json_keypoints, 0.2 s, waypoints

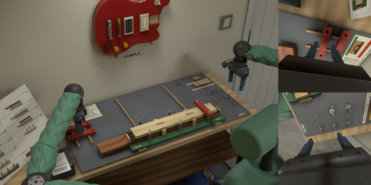R 675 -403 133, 0 0 -100, 100 0 0, 80. L 775 441 71, 0 0 -100, 100 0 0, 44. Base. Camera -478 721 1150, 74 -35 -57, -44 -90 -1
{"right": {"points": [674.7, -403.3, 252.5, 624.8, -403.1, 132.6, 724.4, -403.4, 132.5]}, "left": {"points": [774.6, 441.2, 190.7, 806.7, 441.4, 70.8, 742.9, 441.5, 70.7]}, "base": [0.0, 0.0, 0.000]}

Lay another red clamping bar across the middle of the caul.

{"right": {"points": [674.6, -403.2, 252.6, 624.7, -403.1, 132.6, 724.3, -403.3, 132.6]}, "left": {"points": [774.7, 440.7, 182.8, 803.8, 440.9, 62.9, 746.0, 441.0, 62.8]}, "base": [-0.1, 0.0, 0.000]}
